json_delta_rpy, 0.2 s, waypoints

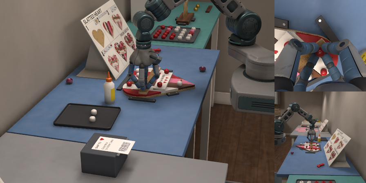R 521 89 53, 0 0 -100, 99 11 0, 16, tips 0 -17 157, 17 0 157, 0 18 157, -18 0 157. Base. Camera 83 1707 783, 25 -88 -41, -96 -27 -1

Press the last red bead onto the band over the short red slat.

{"arm": {"position": {"x": 0.1, "y": 0.2, "z": -4.2}, "grip": 0.01, "thumb": {"thumb_x": 0.0, "thumb_y": 8.9, "thumb_z": -4.4}, "index": {"index_x": -16.4, "index_y": 0.0, "index_z": -8.4}, "middle": {"middle_x": 0.0, "middle_y": -15.4, "middle_z": -8.3}, "ring": {"ring_x": 14.9, "ring_y": 0.0, "ring_z": -7.9}}, "base": {"forward": -0.4, "left": 0.0, "turn_left": 0.0}}
